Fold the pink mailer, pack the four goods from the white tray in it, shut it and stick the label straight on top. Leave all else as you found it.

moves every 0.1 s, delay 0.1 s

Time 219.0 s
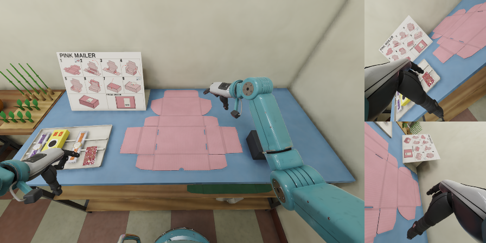C550 R533611375506592539424479562072t515488623i515605624m506543574e568597280 L407617297500600500500500400071t515512623i515395624m506457574e381584206 E500550

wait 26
Rt500502501i500492502 L512499518502506502500t500497501i500508502
Rt500508502i500486502e506499501 L525497537505511503500t500492502i500514502
Rt500512501i500484497 L529496546506513504500t500489501i500516497
R501500501t500513500i500488493e508497502 L530497545506514504500t500488500i500511493
Rt500509500i500490486 L530496544506514504500t500491498i500510486e507512551
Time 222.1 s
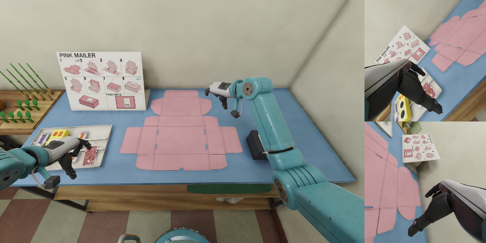C550 R533611375506592539424479562058t515494624i515591625m506543574e569597280 L415616309496600505487505401056t515505625i515409625m506457574e377585221 E500550

Ri501491486 L530496545506514503500t500491493i501509486
R500501500500500500500t500501497i500497493 L531496546507514503500t500488485i500504492
Rt500506492i500498496 L530497545507514503500t500489485i500502496
R501500500t500511484i500499498 L530497545507514503500t500493495i500503498
Rt501511486i500500499 L531496545506514503500t500495504i502509496m500500498
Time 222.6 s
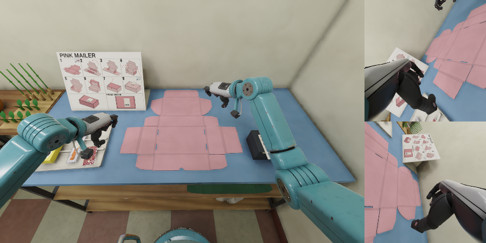C550 R533612376507592539424479562040t516506622i516579609m506543574e570596280 L430614334492598517462513408032t516486611i516421609m506457574e384591247 E500550

Rt501507499i501495498m500500499 L531496545506514504500t500500498i500500499m500499500
Rt499496503i500499500m500500501 L530496545507514504500t499498497i500502500
Rt499499498m500500501 L530497544507514503500t500501495i499496502m500500501
Rt500506495i501495499m500500499 L530497544506514503500t500501497
Rt500499497i500501500m500501500 L530497545506514504500
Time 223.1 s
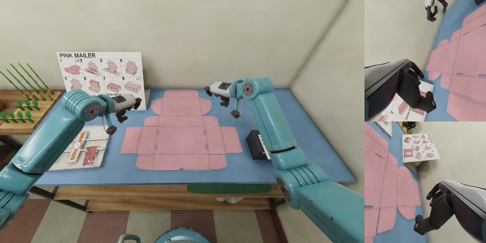C550 R534611376507592539424479562031t516514613i516576608m506543575e570596280 L446613358491595530439518423026t515482609i516425607m506456574e397592269 E500550

Rt500498500i500501500 L528496542506513503500i500499500
Rt500499497i499504501m500500501 L518497526505508502500
R500500500 L507498509
Ri500501500 L501500501
hold
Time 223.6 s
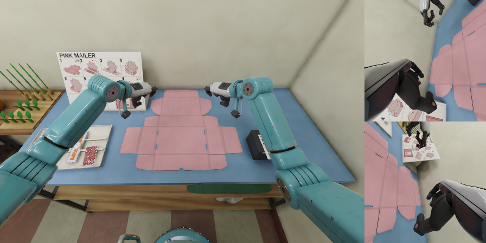C550 R534612376507592539424479562029t516516608i516577608m506544575e570596280 L457611375492592538426520436028t516483607i516423608m506456574e407587282 E500550

hold
R500505501e505503502 L501505500e501506500
R500513500e509510503 L500513500e500514501
R501522500e510518503 L500522501499500500500e498521502
R500526501499500500500e510522503 L500526501e498524502
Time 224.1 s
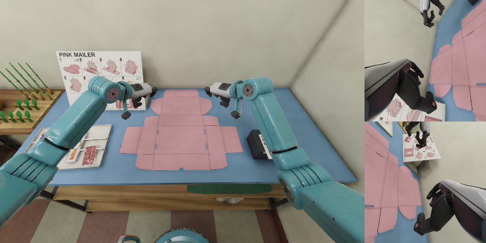C549 R534612375507592539424479562029t516517607i516577608m506544575e572596280 L457612374492592539426521436029t516483607i516423608m506456574e407588281 E500550

R500527501e509522503 L500526500e498525502
R500522500e508522503 L500523500e497524502
R500521500e507522503 L500521500e497523503
R500521500e507522503 L500520500e497523503
R500521500e508522503 L500521500e497523503
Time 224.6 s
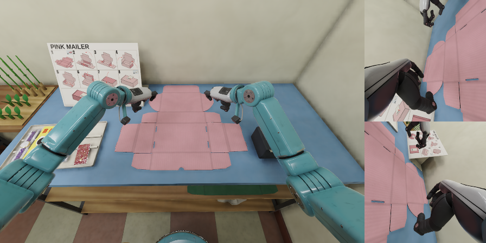C550 R534614371507592538424480562029t516517607i516577608m506544575e577596277 L457614370492592538426520436029t516483607i516423608m506456574e405590278 E500550

R500519500e508522503 L500520500e496523503
R500517500e509521504 L500517500e496522504
R500510500501500500500e509517506 L500510500e496519505
Re508507504 L500503500
hold
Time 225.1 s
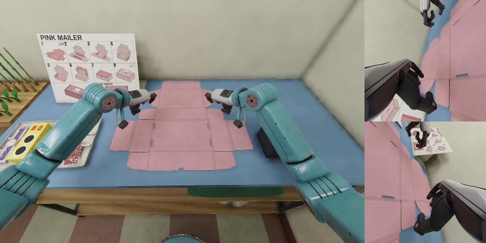C550 R534611365507592539424479562029t516517607i516577608m506544575e581596274 L457612364492592538426520436029t516483607i516423608m506456574e403590274 E500550

R500499499
hold
L500501500
R502503502 L498503501
R510512508 L490512507501501500500
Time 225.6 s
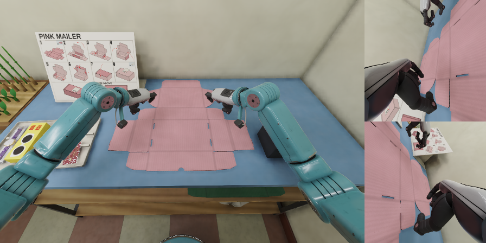C550 R534611365507592539425479562029t516517607i516577608m506544575e582595274 L457611364492592538426520436029t516483607i516423608m506456574e403590274 E500550

R517521514 L482522514
R521525517 L479526517500500499500
R520522516 L481523515
R512513509 L489513509
hold
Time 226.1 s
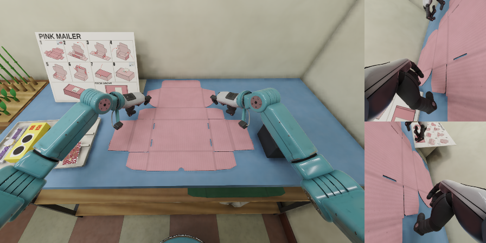C550 R542620372507592539424479562029t516517607i516577608m506544575e584594275 L449621371493592539426521436029t516483607i516423608m506456574e402589274 E500550

hold
hold
R500501500
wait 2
L501501500
hold
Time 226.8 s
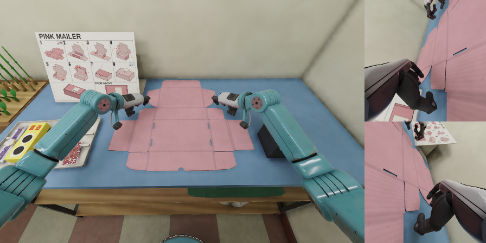C550 R543622372507592539425479562029t516517607i516577608m506544575e584594275 L448622371493592539426521437029t516483607i516423608m506456574e402589274 E500550

hold
hold
Le505505498
L500499500e514513496
Le522517495
Le526517495
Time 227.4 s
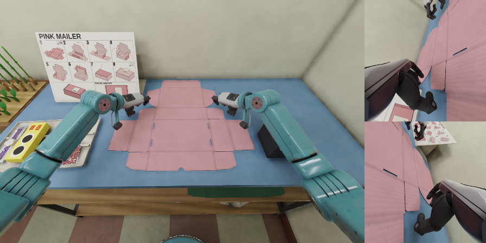C550 R543622372507592539424479562029t516517607i516577608m506544575e584594275 L448621371493592539426521437029t516483607i516423608m506456574e405592274 E500550

Le528516495
Le529514496
Le530512497
Le527509498
L500501500
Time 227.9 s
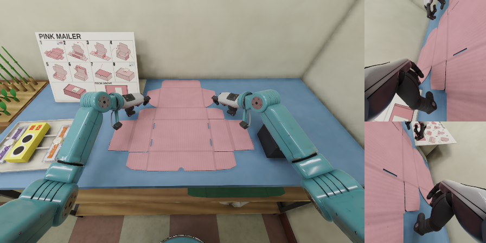C550 R543622372507592539425479562029t516517607i516577608m506544575e584594275 L448621371494592539426522437029t516483607i516423608m506456574e420600272 E500550

hold
hold
hold
hold
Re490505499
Re480511497
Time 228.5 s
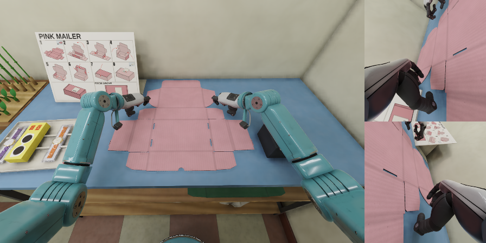C550 R543621372507592539425479562029t516517607i516577608m506544575e584594275 L448622371493592539426521437029t516483607i516423608m506456574e424601271 E500550

R499500500e475513497
Re473511497
Re472509498
Re477506498
R500501500
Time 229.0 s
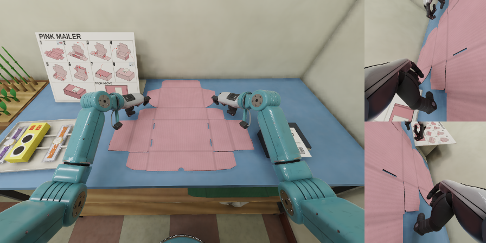C550 R543622372506592539424479562029t516517607i516577608m506544575e571600273 L448622371493592539426521437029t516483607i516423608m506456574e424601272 E500550

hold
hold
hold
R499510500e504501498 L500509500
R497519500e507501497 L501517500500500501500e494502496
R495515500e507500498 L505514500e494501497
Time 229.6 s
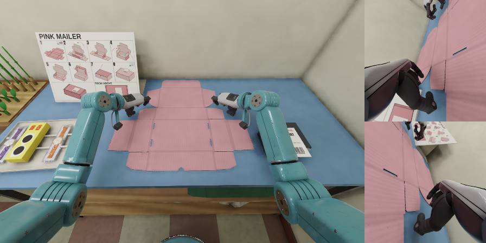C550 R542623373507592539424479562029t516517607i516577608m506544575e569601273 L448623371493592539426521437029t516483607i516423608m506456574e424601271 E500550

R492505500e504499500 L507504500
R491502500e502499501 L509501500
R491501500e501499501 L509500500e499500501
R493497500t502500500 L507496500e495498502
R494492500 L505491500t503499499e494497503
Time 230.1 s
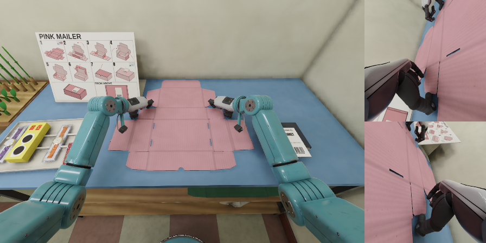C549 R540626373507592539425480562030t513516607i516577608m506544575e571600273 L451626371492592539425520436030t513485607i516423608m506456574e422601271 E500550

R496486500t505501499 L504486500t504498499
R496482500t505502499 L504483500
R493481499499499501500t505502499 L507481500500501498500t505498498
R488480499498497502500t505502499 L511480499499503498500t505498498
R483480499497496503500t505502498 L516480499497504497500t505498498
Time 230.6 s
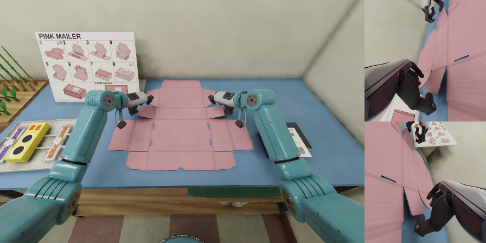C550 R538620372507592539424480562030t515515608i516577608m506544575e572599275 L452619371493592539425521437030t514484607i516423608m506456574e420599273 E500550

R479483499497495503500e499490512 L520483499496505497500
R475486498495493504500t505502499e501487514 L523487499495507496500
R473491498494492505500e498488514 L526491499494508495500e504489514
R472497498495492506500e496490511 L528496499495508494500e502490512
R471502498496492507500t505498500e496493508 L528500498496508493500t504502500e504493508
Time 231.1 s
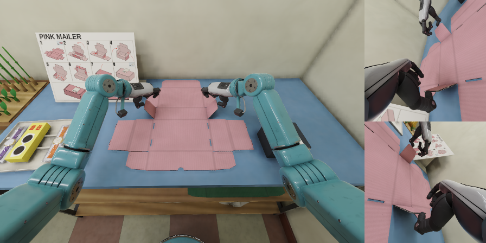C549 R528609372498594533419479554026t516519606i516577608m506544575e572592282 L462609371502594533420521444026t516481606i516423608m506456574e422594280 E500550

R472507498497493510500e494498504 L528505498497507491500e505498504
R473511498498494512500t504496501e494502500 L527510499498505488500t504504501e503501500
R476516498499497513500t502495501e497506495 L523515499500503486500t503505501e500505495
R479511499501499515500t499497501e499506494 L520511500502501485500t500503500e499506493
R484512499502500516500t498498500e501508491 L516513499502500484500t499502500e499508491
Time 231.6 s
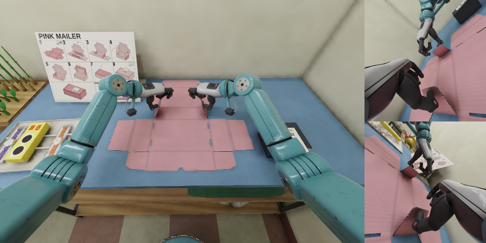C550 R513612371478594527418467546028t520517607i516577608m506544575e569591284 L477611370522593528419534452029t520483607i516423608m506456574e424592282 E500550

R488513500503501516500e501509491 L512514500502499484500t498502500e500509490
R494515500503502514500t498499500e501509490 L506515500503498486500e501510489
R500515500503502512500e499509490 L501515500504498488500t498501500e501509490
R502513500502502507500t498500500 L499513500t498500499e499505493
R500510500 L499509500501499498500e498501498
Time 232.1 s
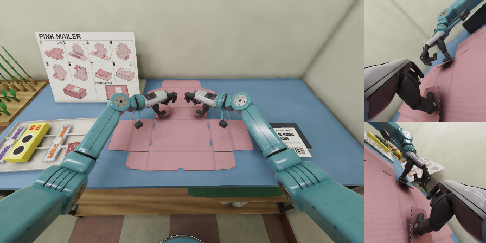C550 R508619371454583532431445546030t517515607i516577608m506544575e570595279 L483618370545583533432556453030t518485607i516423608m506456574e424596277 E500550

L500505500e498500500
L500503500t499500499
Rt499500499
hold
R500500502 L500499502
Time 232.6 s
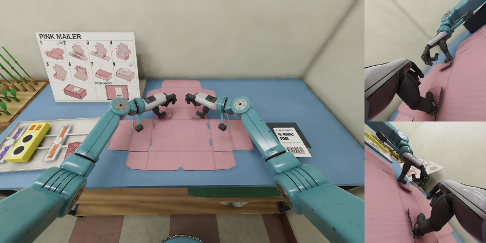C549 R508620371453582533432443547029t516516607i516577608m506544575e569596279 L483620370546582534433557453029t516484607i516423608m506456574e423597277 E500550

R498482509500501497500 L501481509499499503500
R498462515499503493500 L502461515499497507500
R504457510500505490500 L496457510499495510500
R513466501500506488500t501500500 L488467500500494513500
R522478490500507485500 L479478490500493515500t501500500
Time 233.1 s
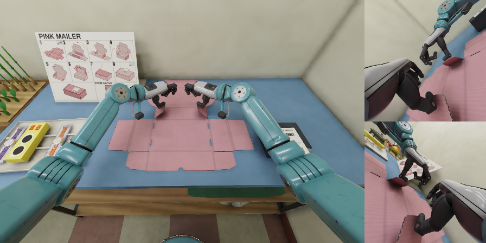C550 R508608375463586534429450550029t515516607i516577608m506544575e571590284 L482608374537586535430550449029t516484607i516423608m506456574e420591282 E500550

R528486482501507484500 L471486482500493516500t501500500
R534495475501506485500 L466496474500494515500
R538502471501505487500 L462501470501495513500
R540506468500505488500 L460505468501495512500t499500500
R542508468500504489500 L459508467500496511500
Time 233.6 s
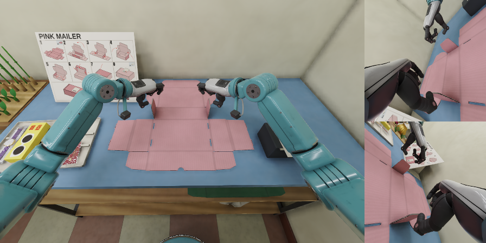C550 R525602365491592538425469558029t516516607i516577608m506544575e586590278 L465602364508592538426531441029t517484607i516423608m506456574e406590276 E500550

R542512470500503491500 L459513468500497509500
R542517472500502494500 L459517471500498506500
R543523476500501496500 L458523475500499504500
R542527479 L458527479
R542530480 L458529480499500500500
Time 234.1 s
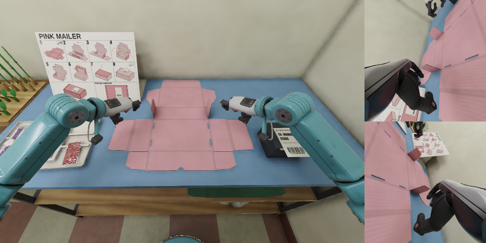C550 R549610349507592539424479562029t516516607i516577608m506544575e604590261 L442609348493591540426522437029t516483607i516423608m506456574e388590258 E500550

R540528482 L461527481e478490465
R525517489 L475517488
R509506496 L491507496
Rt498495500
Rt498493501
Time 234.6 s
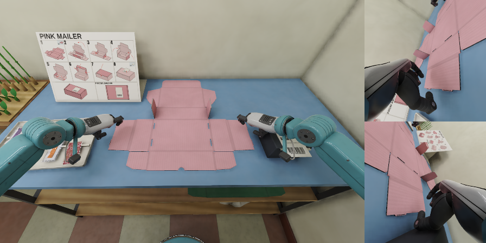C549 R564619342507592539424479562024t518521606i516577608m506544575e614587248 L427620340493592539426521437029t516483607i516423608m506456574e379586244 E500550

Rt497492501
Rt497490501
Rt497490500 L502500501
Rt496489500
Rt496488499
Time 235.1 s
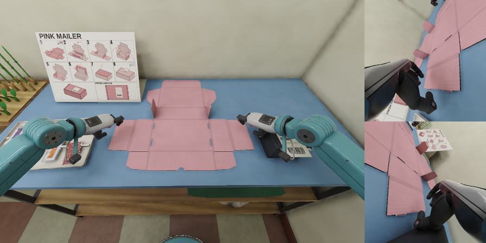C550 R563619342507592539425479562024t518521607i516577608m506544575e614587248 L427620341493592539426521437029t516483607i516423608m506456574e380586244 E500550

Rt496488499 L501499500
Rt496487499
Rt496487498
R504510500 L502506500
R501521500t496488497 L503518501
R499526499 L506521501
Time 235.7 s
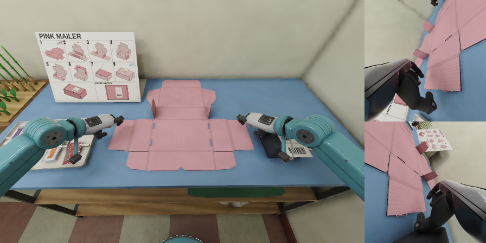C550 R563620343507592539425479562029t516516608i516577608m506544575e613587248 L428621341493592539426521437029t516483607i516423608m506456574e380586245 E500550

R497517500t498492496 L508511501
R495508500t500495496 L510503500
R493504500t501497496 L510501500
R492501500t503499495 L508498501t501500500
R493496500t504500495 L504493501
